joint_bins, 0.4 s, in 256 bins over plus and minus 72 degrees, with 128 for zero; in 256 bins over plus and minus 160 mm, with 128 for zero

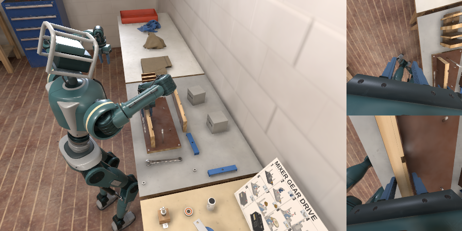R joints 109 13 -127 107 -79 55 24, 388 -42 88, 0 0 -100, 87 -50 0, 42. L joints 141 76 -125 108 -75 101 64, 381 397 293, 1 1 -100, 56 -83 0, 42. Torso joints 421. Base. Camera -218 -939 1065, 50 54 -68, 73 -68 1

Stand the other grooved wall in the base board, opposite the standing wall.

138 133 137 130 140 139 123 97 128 128 128 128 128 128 128 96 128 128 128 128
